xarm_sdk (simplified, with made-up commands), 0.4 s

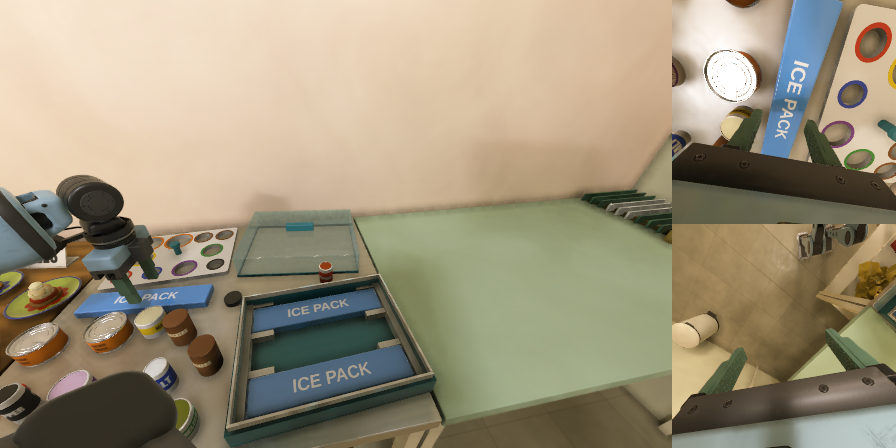R 339 -369 337, 0 0 -100, 0 100 0, 110. L 324 587 63, -1 0 -100, 80 60 -1, 60. Base. Head 30 32. Camera 212 44 450, 74 42 -53, 49 -87 0
right.set_servo_cartesian([339.5, -368.6, 336.6, 179.9, 0.0, -180.0])
right.set_gripper_position(850)
left.set_servo_cartesian([323.8, 587.0, 62.5, -179.5, 0.0, 126.9])
left.set_gripper_position(460)
base.move(0.0, 0.0, 0.0)
head.move(29.5, 32.2)

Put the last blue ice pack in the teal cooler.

right.set_servo_cartesian([339.6, -368.7, 336.8, 179.9, 0.0, -180.0])
left.set_servo_cartesian([322.3, 597.1, 47.1, -179.7, -0.3, 126.9])
base.move(-0.1, 0.1, 0.0)
